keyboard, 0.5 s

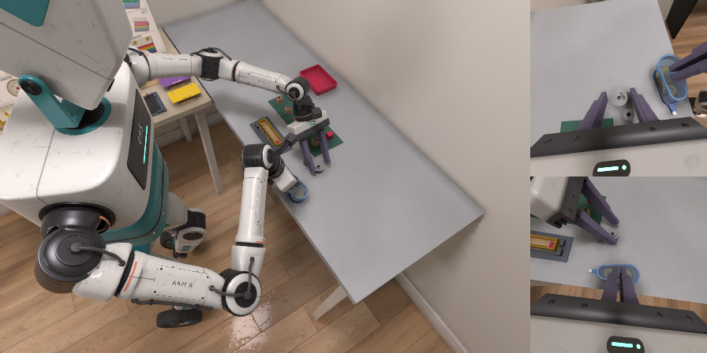R 96 803 477, 43 87 25, 52 -1 -85, 7. L 185 834 567, 33 81 -49, -83 0 -56, 54. Base. Camera 866, 0 85 53, 100 0 0

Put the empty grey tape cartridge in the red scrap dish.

R> a2 f23 w4 x7 L> f8 x40
